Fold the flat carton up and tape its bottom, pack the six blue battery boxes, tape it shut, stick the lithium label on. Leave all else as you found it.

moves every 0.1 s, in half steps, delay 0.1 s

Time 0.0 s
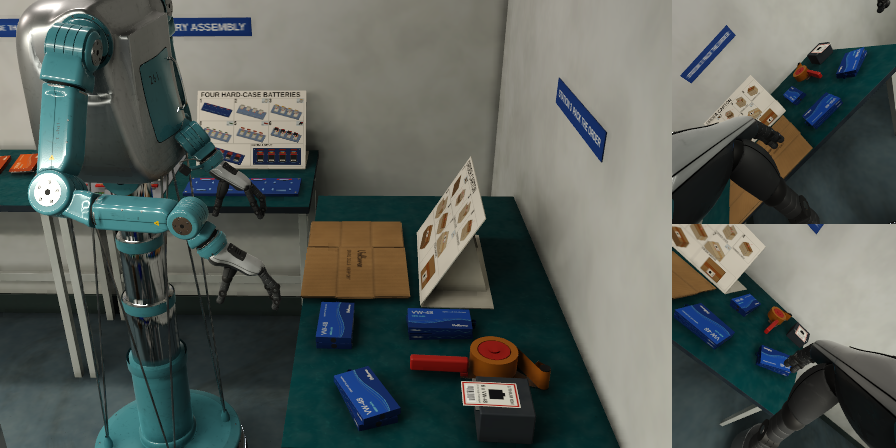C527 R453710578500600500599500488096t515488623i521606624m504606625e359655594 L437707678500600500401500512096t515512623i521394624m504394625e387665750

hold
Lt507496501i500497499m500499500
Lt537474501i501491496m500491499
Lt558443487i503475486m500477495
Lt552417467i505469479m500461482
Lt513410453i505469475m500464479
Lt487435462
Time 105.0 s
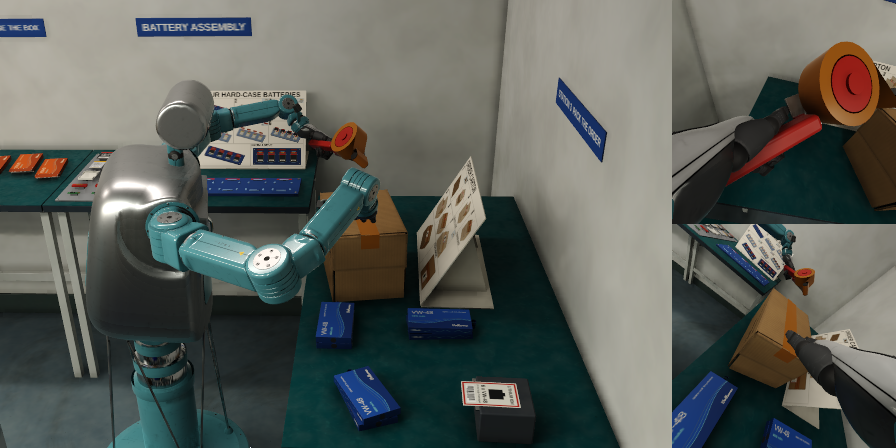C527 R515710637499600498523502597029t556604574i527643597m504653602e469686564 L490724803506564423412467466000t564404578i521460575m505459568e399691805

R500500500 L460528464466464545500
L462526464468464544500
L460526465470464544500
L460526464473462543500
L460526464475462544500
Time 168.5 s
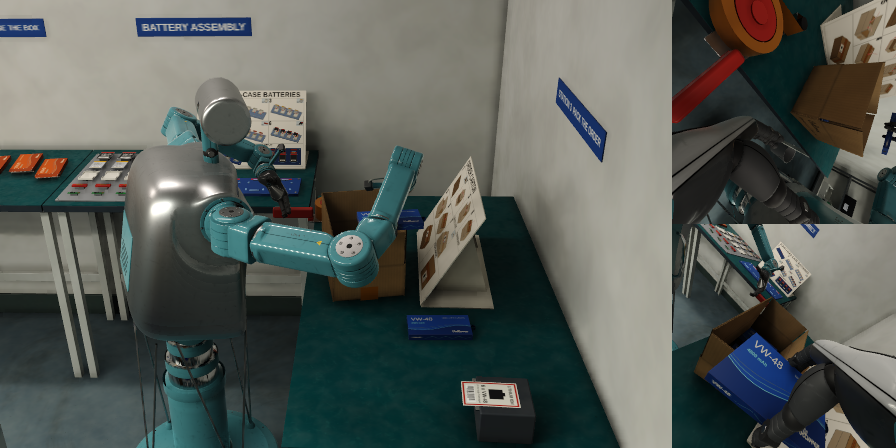C527 R538709655500600498496502600086t515495624i521600626m504592627e506689577 L457734762504480402455412517096t515512623i521394624m504393625e379689803

R561564425502504501500
R561578440500506500500
R560588454
R559594463501504498500
R557596468501504498500
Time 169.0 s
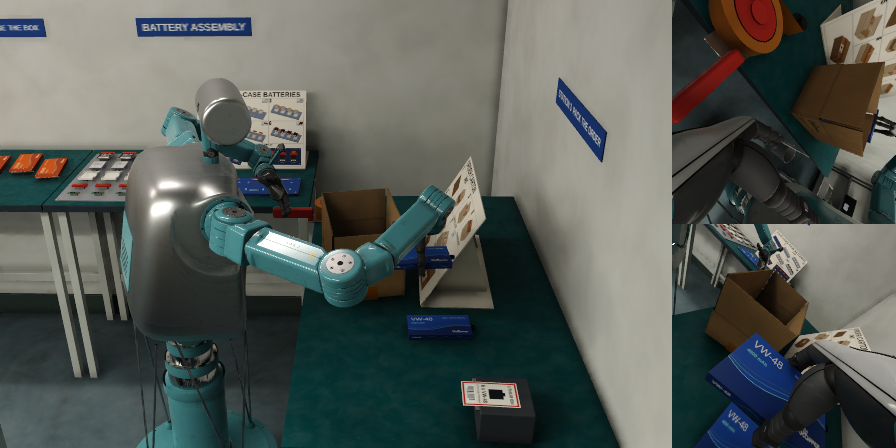C527 R554728639499600499500501600086t514495624i521600626m504592627e503697573 L457733763504480402455412516096t515512623i521394624m504393625e379689803

R554598469501506498500e507528515
R549598474e509528521
R532598484e506532519
R513598494500502500500e501536515
R503580499e498530510
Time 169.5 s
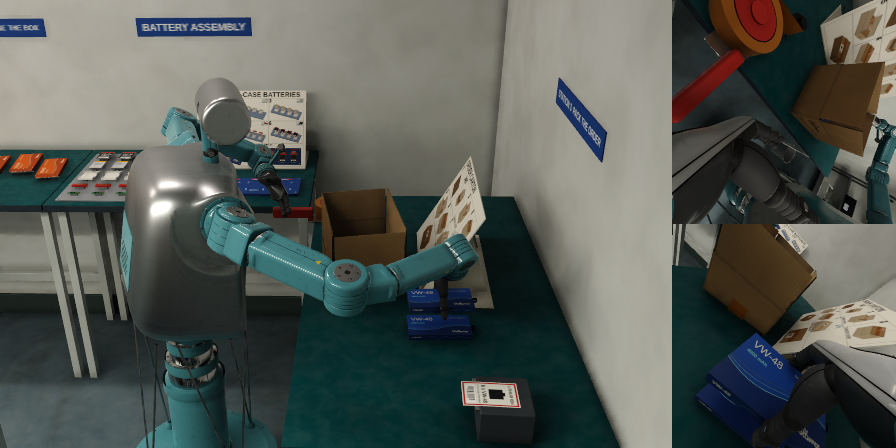C527 R565754632500600500503500600086t514495624i521600626m504592627e504706578 L457733762504480402455412517096t515512623i521394624m504393625e379689803

R500560500e498522506
R500532500
R499516497
Rt503531503i499478503
hold
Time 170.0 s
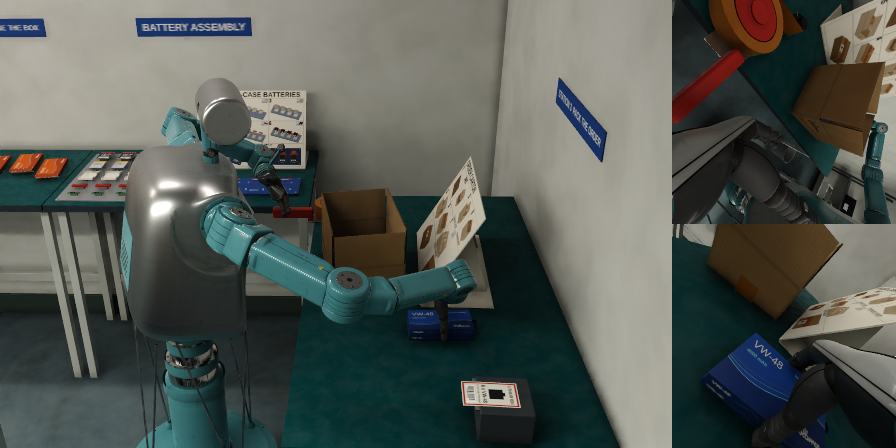C527 R565764632500600501503499600087t514495624i521600626m504593627e504709578 L457733762504480402455412517096t515512623i521394624m504393625e379689803

hold
Rt501516502i500489502m500499500 L508488497507516481500t500498501i500502501m500503500
R500504500t500501500i500501500m500501500 L514476490516530463500
Rt500500501 L518472487519536456500m500502500
Rt500499500i500502499m500502500 L516472487519538456500
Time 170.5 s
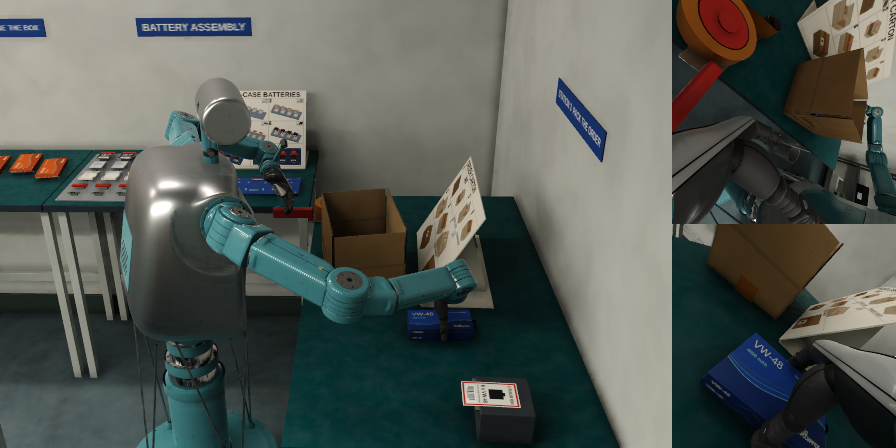C527 R565765632500600500503500600092t514491624i521602626m504594627e504709578 L458730761483490402440422518096t515511623i521396625m504396625e383693803

Rm500503500 L516470487519538456500
R500498500t501500500m500503500 L516470487519538456500
R500470500t501498500i500502500m500510500 L514468486519538456500
R500434500i500504499m500509499 L514468486519536456500
R500406500m500508499 L512468485519536456500
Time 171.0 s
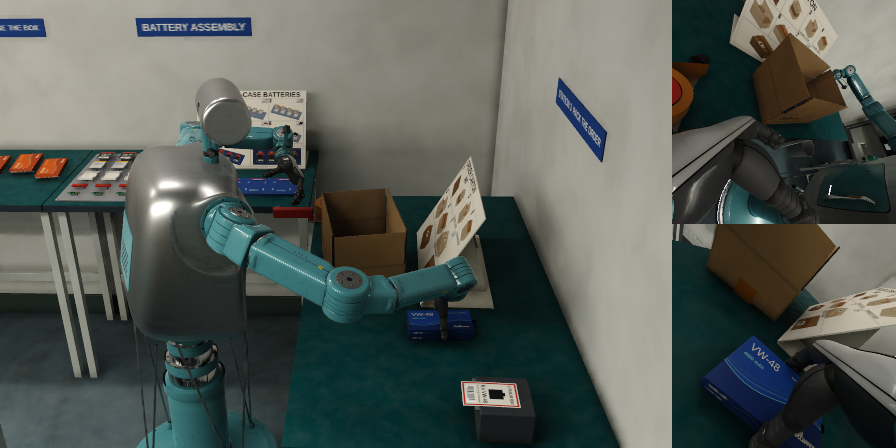C527 R565758632500600500504500600096t515488623i521603625m504603627e504706577 L461723758453520414422446531096t515510624i521396625m504396625e392701805

R500404500 L512470485517538455500
R500438500 L511470483517538455500
R500478500 L511468483519538456500
R500498500 L509468482519538456500e543500499
L509468482519538456500
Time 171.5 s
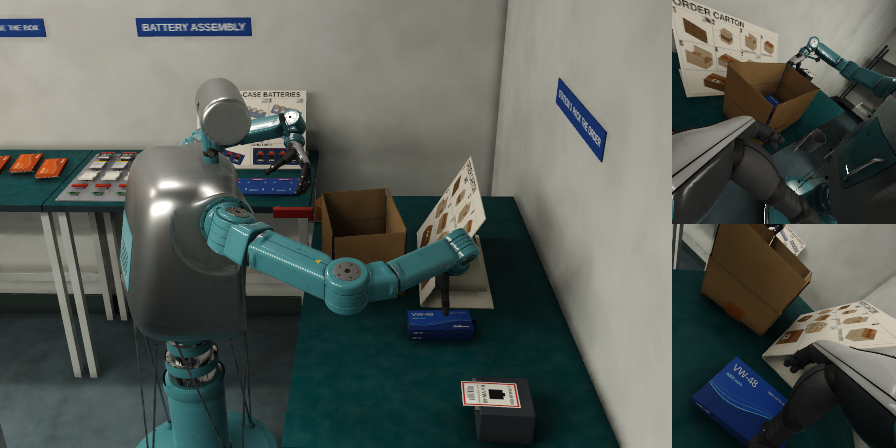C527 R565745632500600500504500600096t515487623i521605624m504606626e505702577 L463716755442555440419472552096t515510624i521396625m504396625e403704804

L508468484519536456500
L506470483518536458500
L506470483518538458500
L506470483519538456500
L505470482517538455500
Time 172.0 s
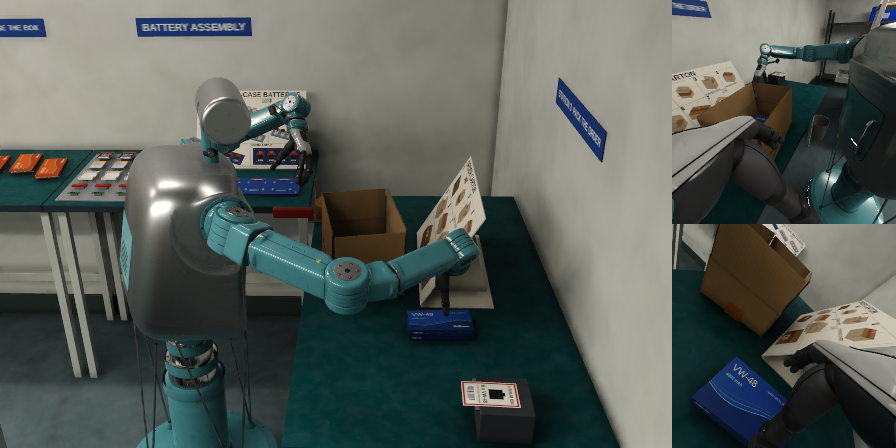C527 R565745632500600500503500600096t515487623i521605624m504606626e505702577 L466709751455584470434491575096t515510624i521396625m504396625e414703804

L503472482517538455500
L504474484519536456500
L504472484519536456500
L502472484518538458500
L501476485518536460500
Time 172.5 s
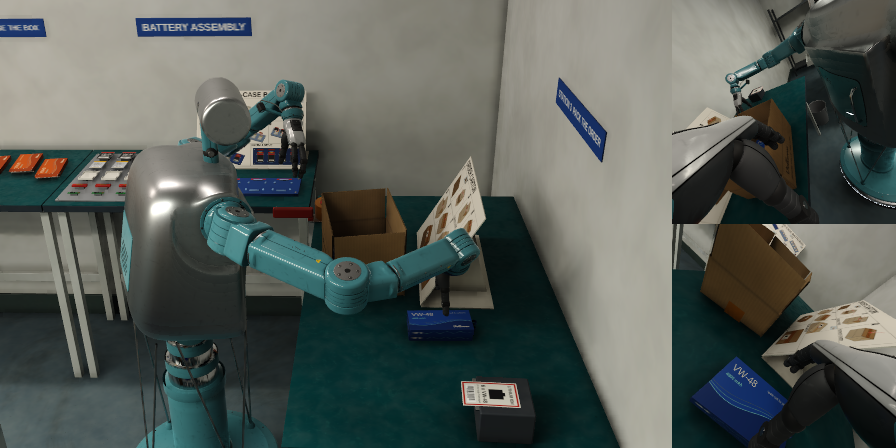C527 R565745632500600500503500600096t515487623i521605624m504606626e505702577 L468703748488599496462499592096t515510624i521396625m504396625e421700802

L501486492510522474500
hold
hold
hold
hold
B501499491
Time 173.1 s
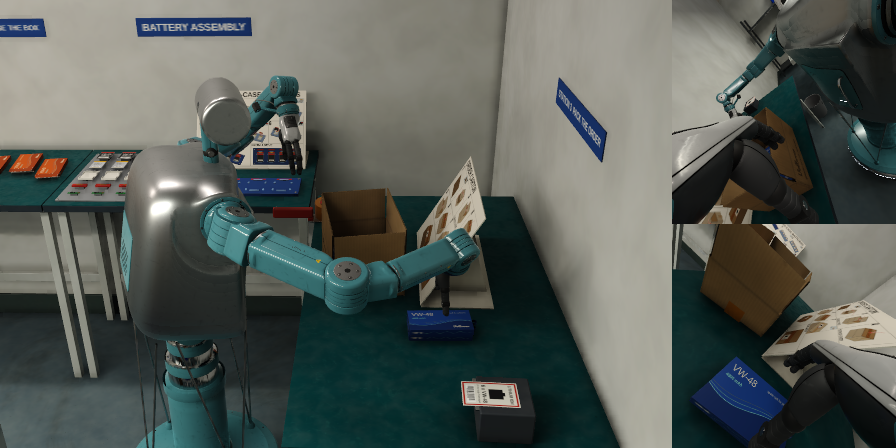C527 R565745632500600500503500600096t515487623i521605624m504606626e505702577 L468701747500600501471499596096t515510624i521396625m504396625e423700802

B502496475
B504493459
B505491449
B505491448
B504493457
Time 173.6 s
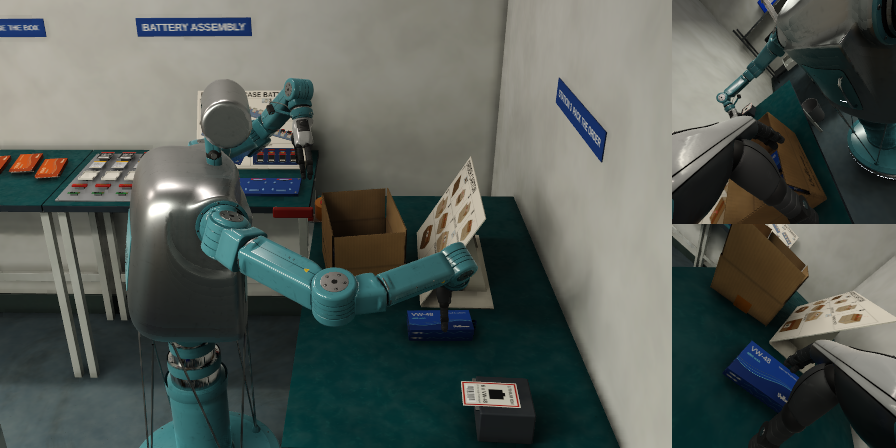C527 R562745608500600500517500599096t515487623i521605624m504606626e493702559 L481701735499600501483499599096t515510624i521396625m504396625e446700794

B502496475
L499500502
hold
hold
hold
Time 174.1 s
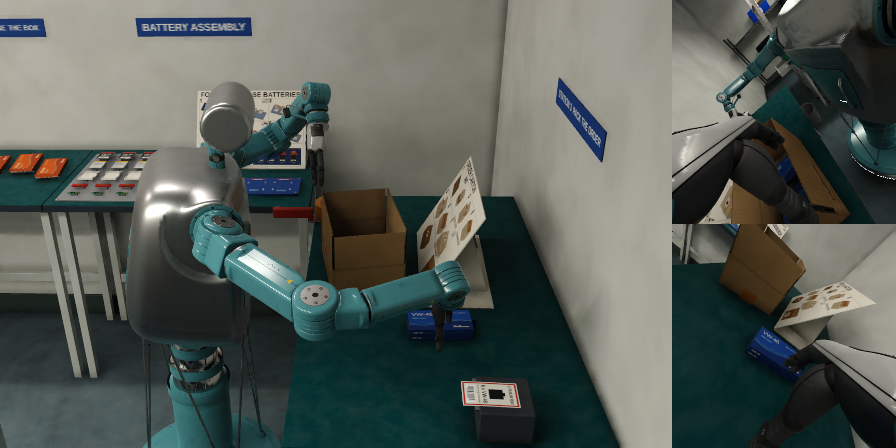C527 R559745597500600500523500597096t515487623i521605624m504606626e489702554 L487701729500600501489499599096t515510624i521396625m504396625e452700791

hold
hold
hold
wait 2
L531508465
L562516427
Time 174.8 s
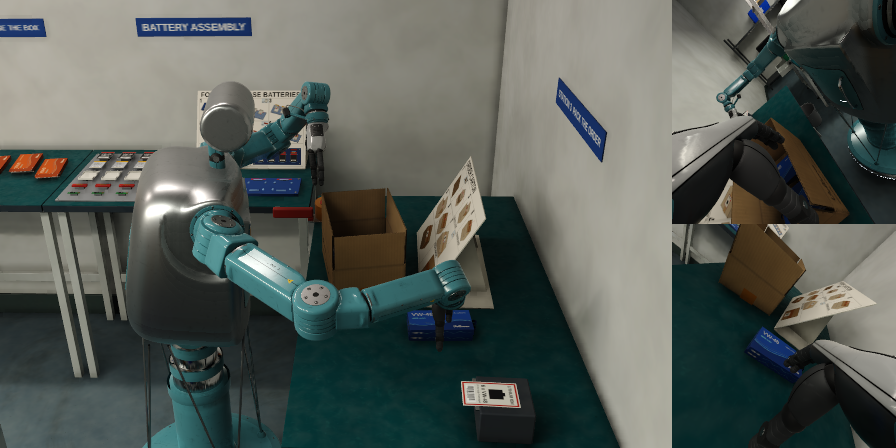C527 R559745597500600500523500597096t515487623i521605624m504606626e489702554 L489701726499600501489499599096t515510624i521396625m504396625e455700789

L577518410
L577518410
L576518411
L576518411
L573518414
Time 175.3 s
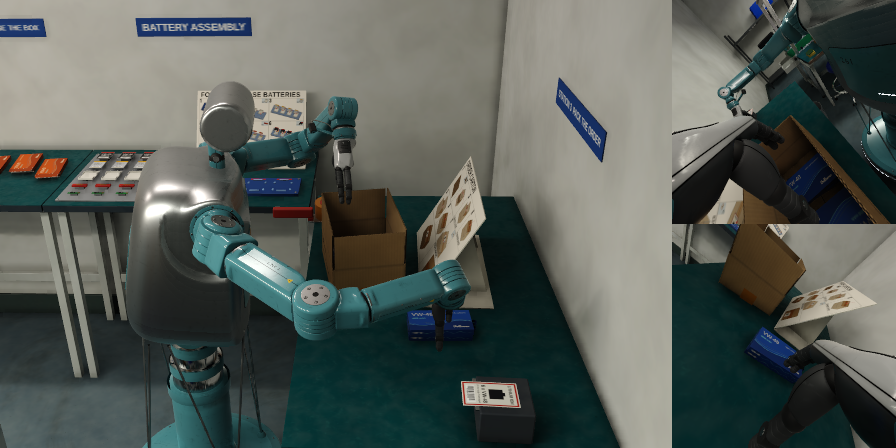C527 R559745597500600500523500597096t515487623i521605624m504606626e489702554 L509706703499600502490498599096t515510624i521396625m504396625e476701771

L565516424
L543510450
L522506476
L507502492
hold
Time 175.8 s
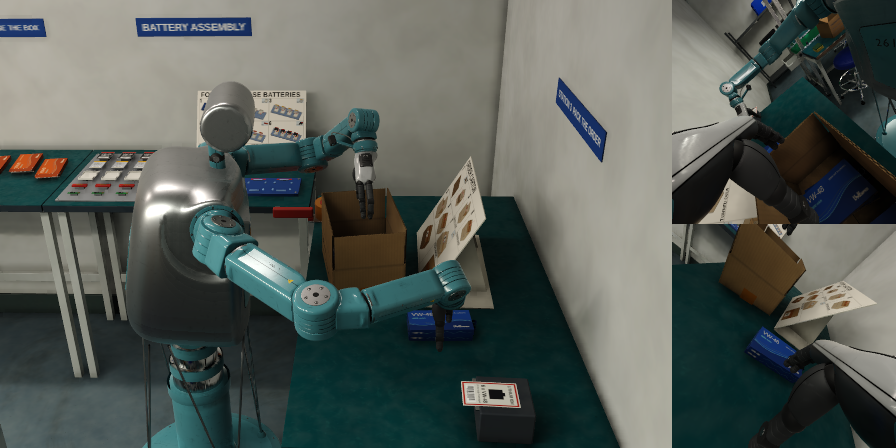C527 R559745597500600500523500597096t515487623i521605624m504606626e489702554 L518709691499600501490498599096t515510624i521396625m504396625e483700761

L501500498501500498500
hold
hold
hold
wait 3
L497542501500498500500
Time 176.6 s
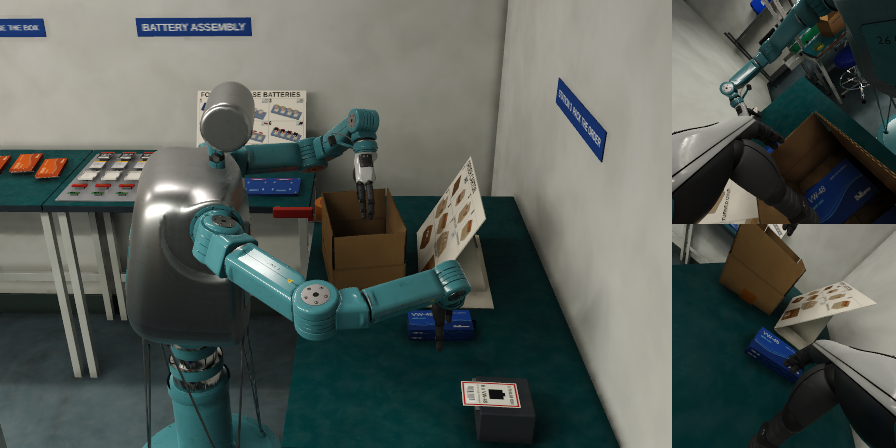C527 R559745597500600500523500597096t515487623i521605624m504606626e489702554 L519709691500600502490498599096t515510624i521396625m504396625e483700760

L497584501500496500500
L497602501
L498598499
L498598499e473548513
L500598500
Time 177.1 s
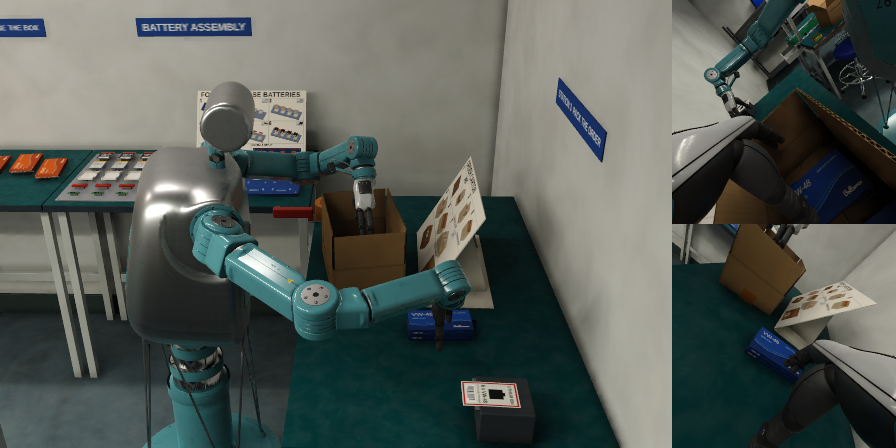C527 R559745597500600500523500597096t515487623i521605624m504606626e489702554 L518733691500600502488498599096t515510624i521396625m504396625e477714764

L500598500
L500594500
L499580502
L499566502
L496566500
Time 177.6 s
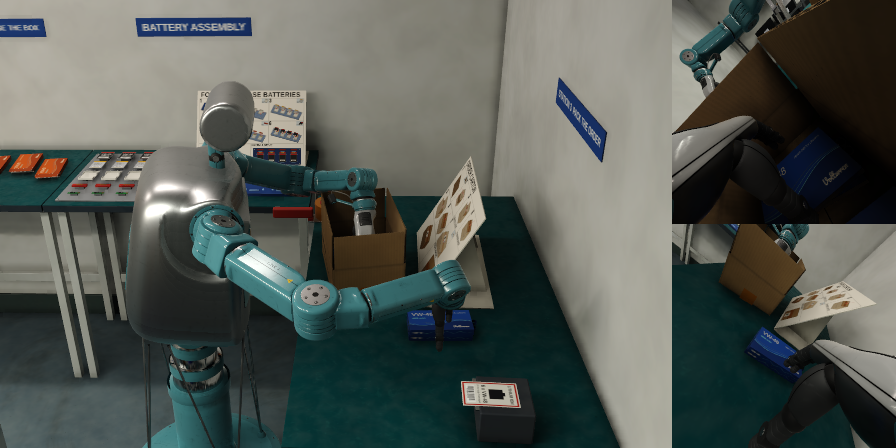C527 R559745597500600500523500597096t515487623i521605624m504606626e489701554 L519753691502600502488499599096t515510624i521396625m504396625e472723765

L503500503500500500500
hold
L495492502500500504500
hold
hold
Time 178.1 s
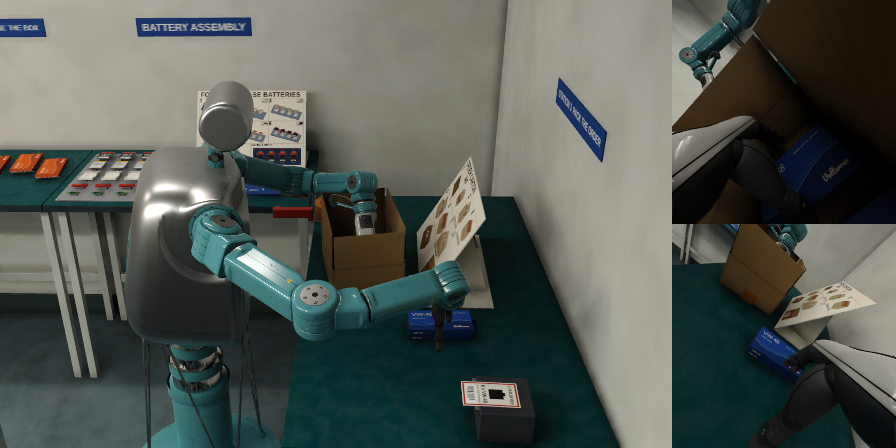C527 R559746597500600500523500597096t515487623i521605624m504606626e489702555 L520752691502600501487499599096t515510624i521396625m504396625e472723765

L502502501500500500500
R502498501 L502502501e502488507
Le504480512
Le503476514
hold
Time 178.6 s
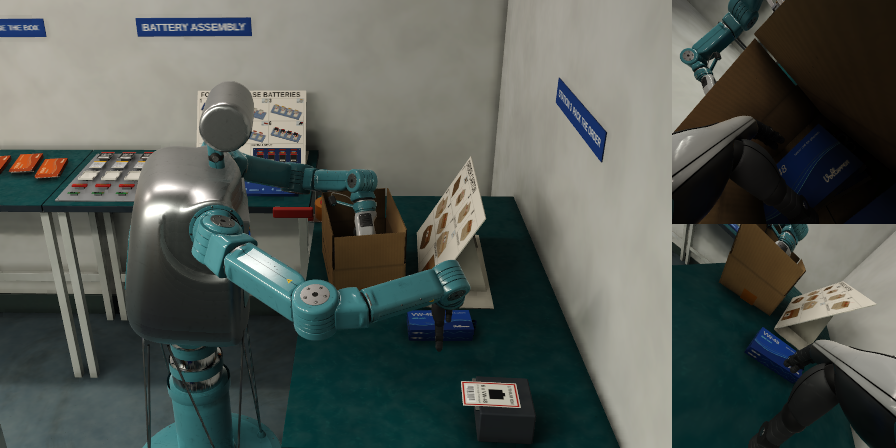C527 R559745597500600500523500597096t515487623i521605624m504606626e489702554 L520752691502600501487499599096t515510624i521396625m504396625e472720767

hold
hold
hold
hold
hold
hold
hold
hold
hold
hold
L500500500
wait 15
Le501492503
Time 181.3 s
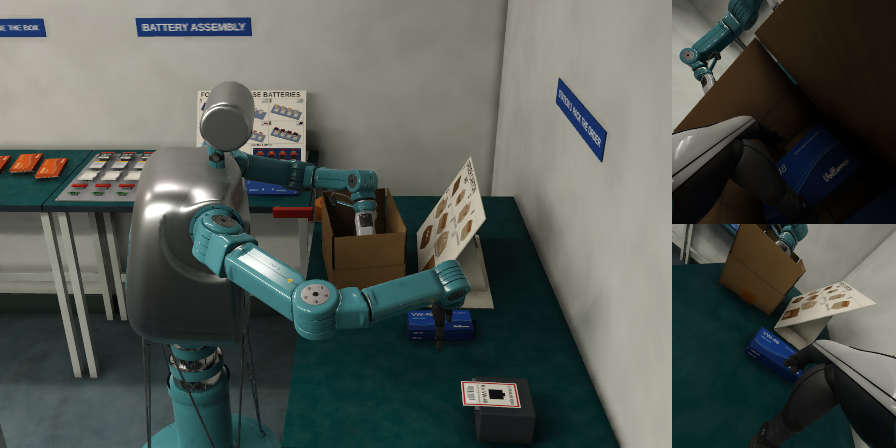C527 R559745597500600500523500597096t515487623i521605624m504606626e489702554 L520752692502600501487499599096t515510624i521396625m504396625e472719767

Le506470513
Le509448521
Le509438521
Le509436516
Le508436512
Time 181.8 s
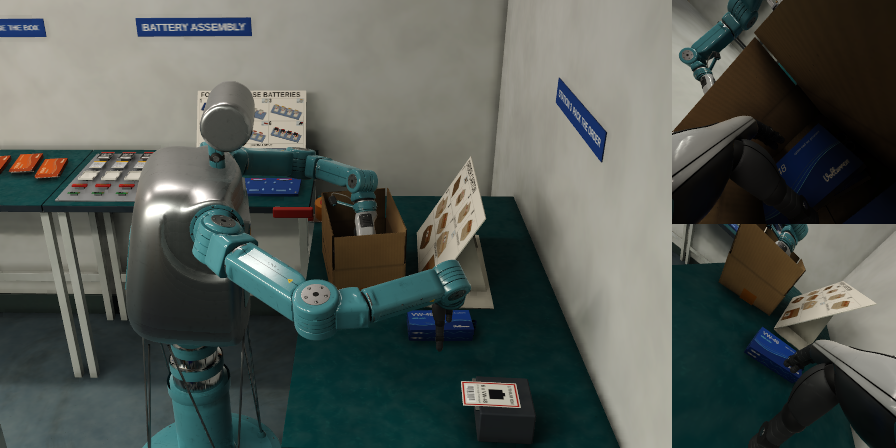C527 R559745597500600500523500597096t515487623i521605624m504606626e489701554 L520752691502600502487499599096t515510624i521396625m504396625e475707771

Le510436508
Le509436504
Le506438500
Le507438494
Le509438488
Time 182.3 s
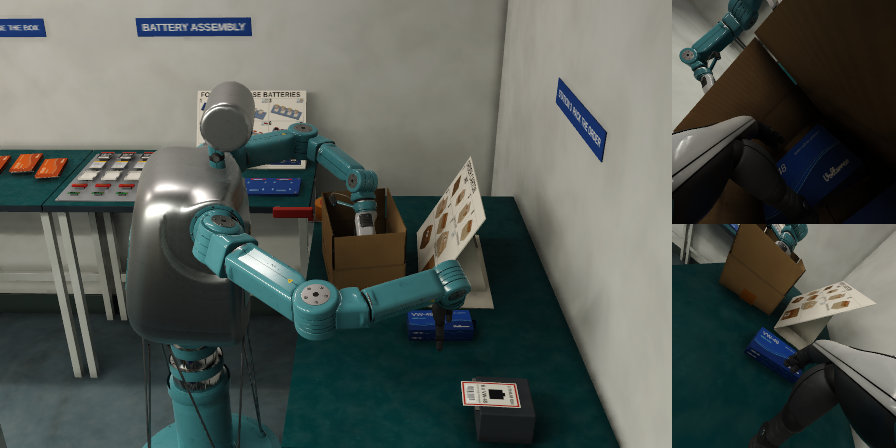C527 R559745597500600500523500597096t515487623i521605624m504606626e489701554 L520752692502600501487499599096t515510624i521396625m504396625e477690771

Le506446489
hold
hold
hold
hold
hold
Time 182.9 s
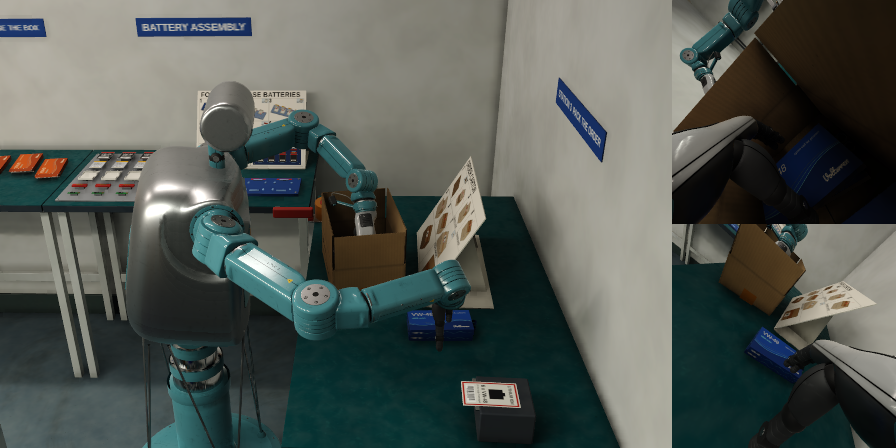C527 R559745597500600500523500597096t515487623i521605624m504606626e489702554 L520752691502600501487499599096t515510624i521396625m504396625e478683770

hold
L494512500501500503500t500497501i500502501m500501500
L490524498500500504500t500491501i500508501m500507500e504504495
L490530498500500504500t500486501i500512501m500512500
L496532499m500512500
L500534500t500495500i500504498m500510500
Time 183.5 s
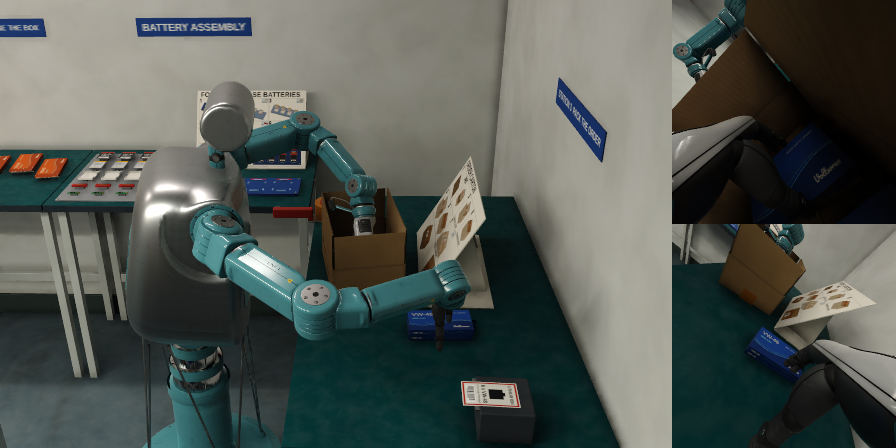C527 R559745597500600500523500597096t515487623i521605624m504606626e489702554 L518758691500600502487498599082t515503624i521406627m504406625e478685769

L500534500t500496501i500498500m500499500
L500526500t500498501i500500501
L499518504t500498501i500502502m500497501
Lt500500501i500501501m500499500
Lt500501500i500500501m500499500
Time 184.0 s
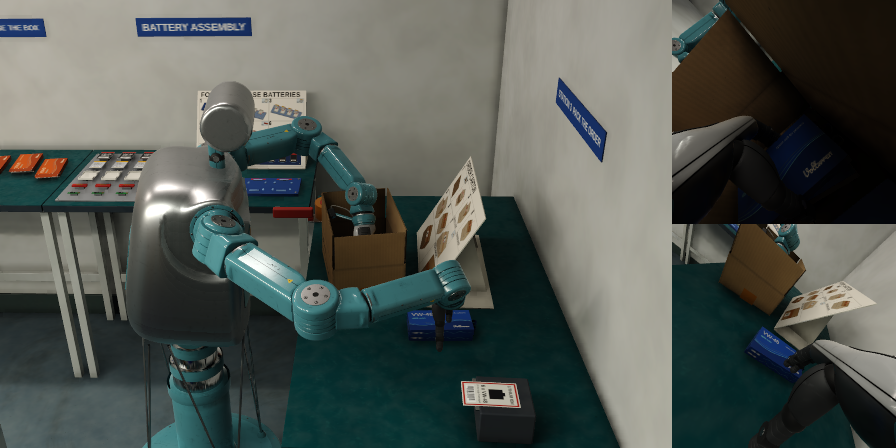C527 R559745597500600500523500597096t515487623i521605624m504606626e489702554 L518762691500600502487498599089t515506624i521401626m504403625e479688769

hold
Li500499499m500501500
Lt501489502i499506501m500504500
Lt501478502i499513502m500508500
Lt501474502i499515502m500510500
Lt501473501i500517502m500512500
Lt501467500i500521502m500514500
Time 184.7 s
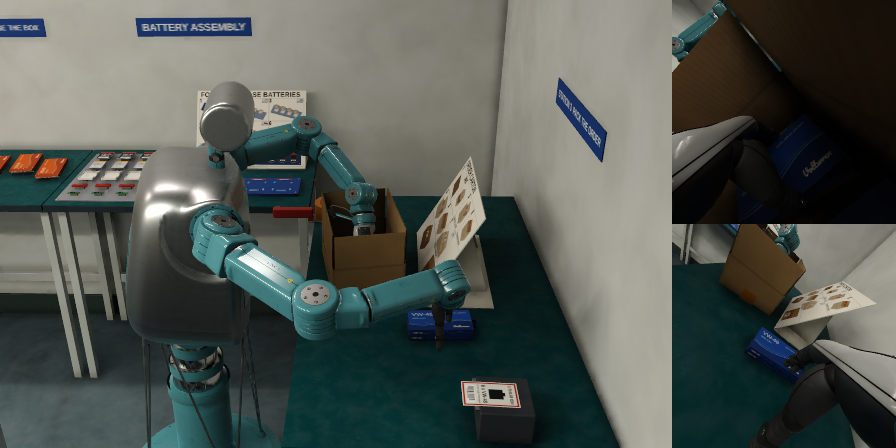C527 R559745597500600500523500597096t515487623i521605624m504606626e489702554 L518762691500600502487498599083t515501625i521404626m504403625e479688769

Lt501465500i500521502m500515500
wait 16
R498496506t500503501i500498501m500497500 L502498501
R482468530500496500500t500502501i500499501m500498500 L500480500
R466438556500494500500 L500456500
R457424569500492500500 L500428500e491460507
R455424573500492500500 L500414500e488452508
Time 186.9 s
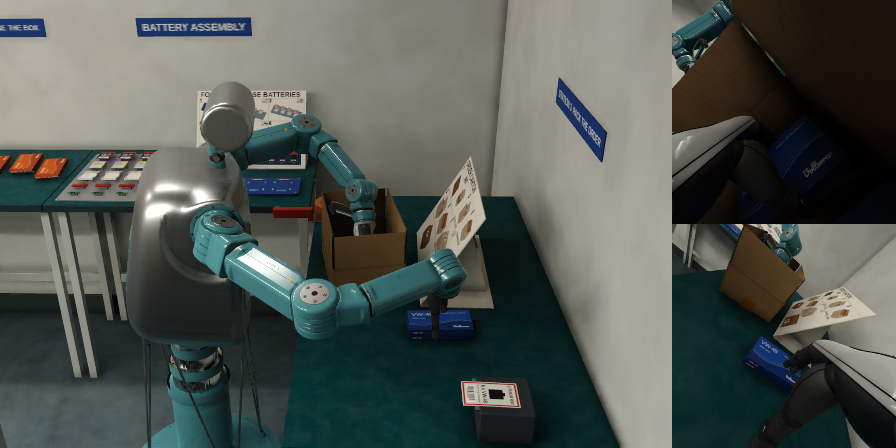C527 R555736605500600500520500598096t515489623i521604625m504604626e489699553 L518756691500600502487498599082t515502625i522405626m504404626e478683770

R457424574500492500500 L500406500e490454505
R457424574499492502500 L500402500e488452504
R456426575499492502500 L500398500e486452503
R457432580500492500500 L500398500e487454499
R457440584502492501500 L500400500e488456498
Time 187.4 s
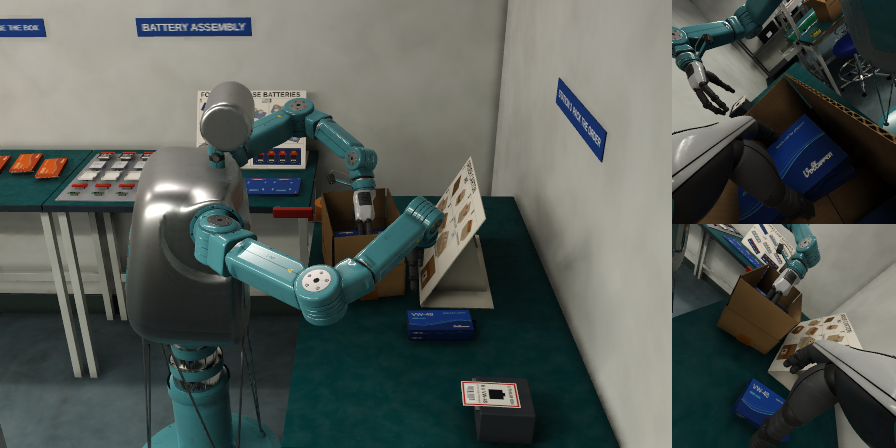C527 R543717624500600499513501599096t515489623i521604625m504604626e494692558 L518731691500600502487498599082t515502625i522405626m504404626e474671771

R459450591502492501500 L501402503e487460495
R462462599500492500500 L507412515500492500500e484466503
R465472604500492500500 L516426538500484500500e476470512
R468484608500492500500 L526448572500472500500
R469494610500492500500 L536466597500460500500
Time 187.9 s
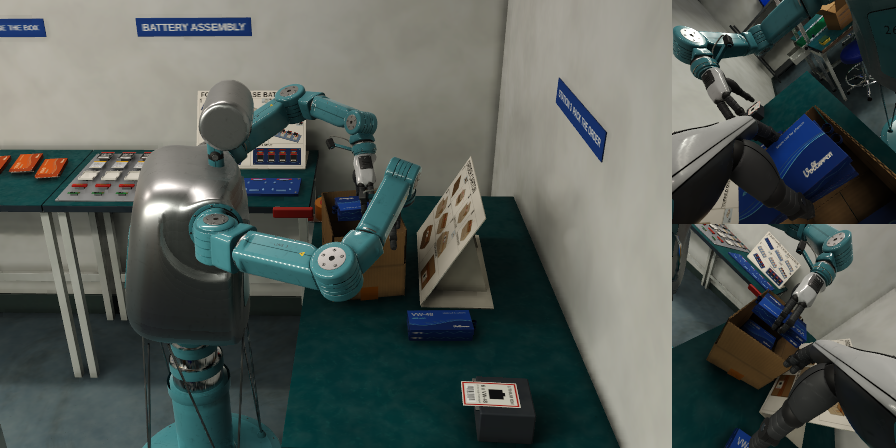C527 R533706650500600499506501600096t515489623i521604625m504604626e503687572 L520708697500600502479498598082t515502625i522405626m504404626e469663774

R471500611502492501500 L540474607498454499500
R471504611502494501500e528488579 L540476609500454500500e453494538
R473508610500494500500e522486583 L540476609500454500500e460492527
R473506610500492500500e518488588 L540474609501454498500e465494523
R473506610501492498500 L540474609501454498500e474498518
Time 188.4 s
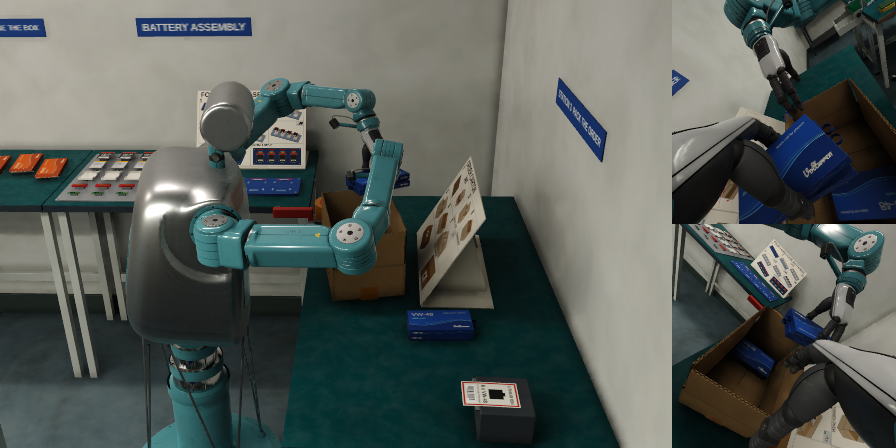C527 R525707679500600498499502600096t515489623i521604625m504604626e510684595 L531701725499600501442499581082t515502625i522405626m504404626e457662783

R473506610501492498500 L540476609500454500500e481496512
R473506610503492499500 L540480609500454500500e485492507
R471506609502492501500 L540486609503456499500
R471506609500492500500 L540504607503456499500
R474506603501494498500e477478594 L539522605501454498500
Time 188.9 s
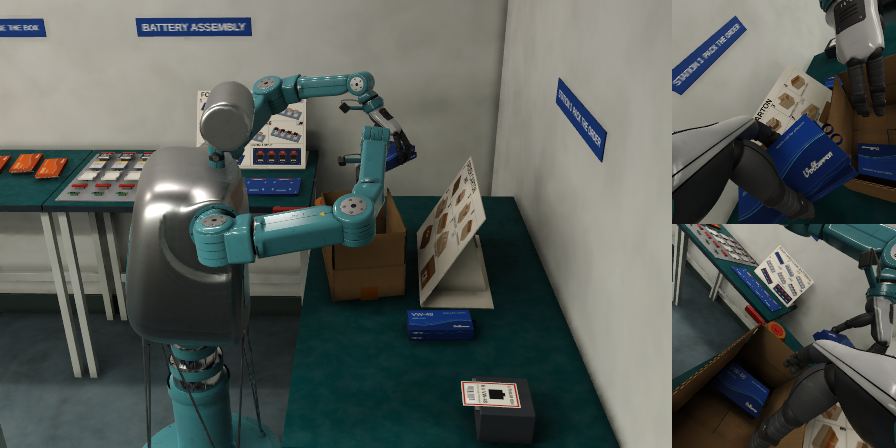C527 R518708708499600498492502600096t515489623i521604625m504604626e509681622 L541697754499600501414499551082t515502625i522405626m504404626e454662785

R484506565501496498500e482476558 L536546597501454498500
R496500522 L532566585501454498500
R502500501 L528586568503454499500
L523600558502454501500e507524505
L519608550501454498500e509530505
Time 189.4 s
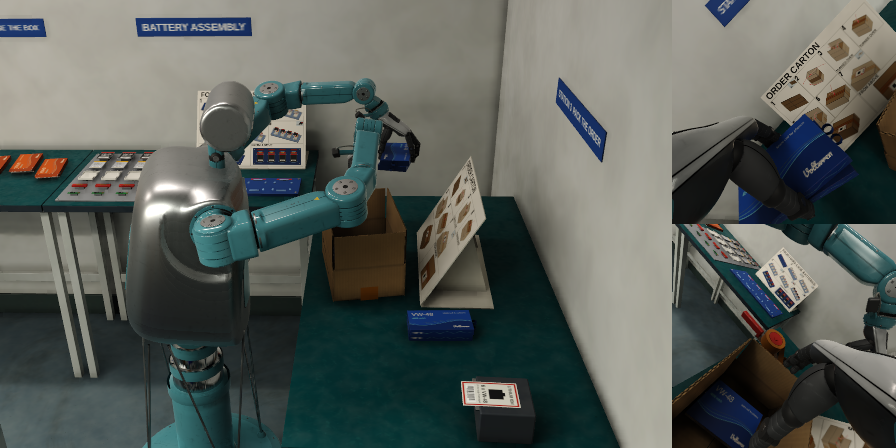C527 R515709720500600498489502599096t515489624i521604625m504604626e506678629 L550713777499600500401499511082t515502625i522405626m504404626e455668787

L519610546501454498500e514534503
L518612543501456498500e522544498
L519610541501456498500e528548494
L517604541501458498500e530546488
L514594535501462498500e531550486
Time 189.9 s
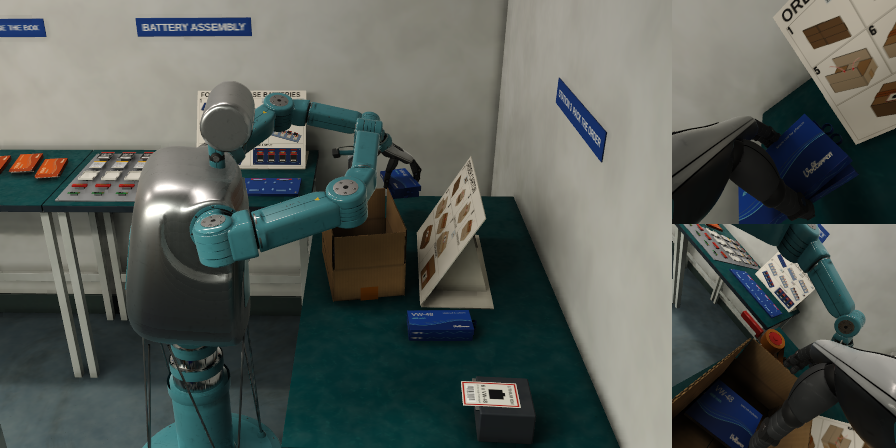C527 R516709720500600498489502599096t515489624i521604625m504604626e506678629 L554738789500600500404500474082t515502625i522405627m504404626e459676786

L511564521501474498500i498521502m501514499e521538489
L505534508500488500500
L502510501500496500500
hold
hold
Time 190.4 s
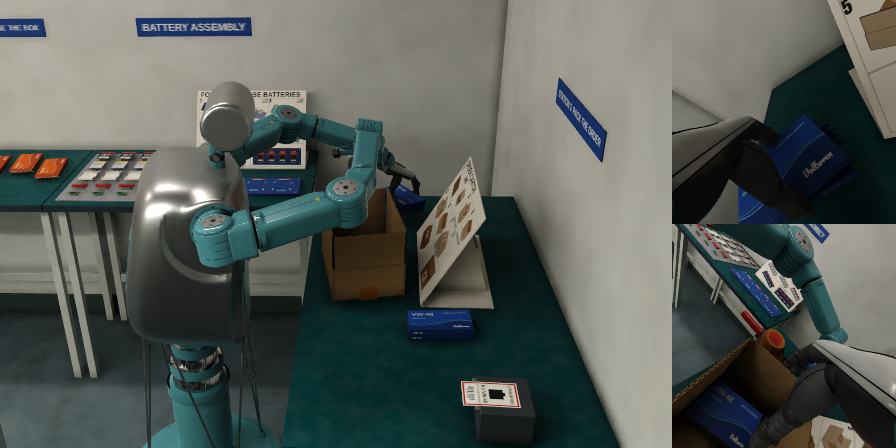C527 R515709720500600498489502599096t515489624i521604625m504604626e506678629 L556753794500600499411500454083t515502625i521404627m504404625e464684784

hold
Re499486497
Re495464490
Re491444490
Re487440495
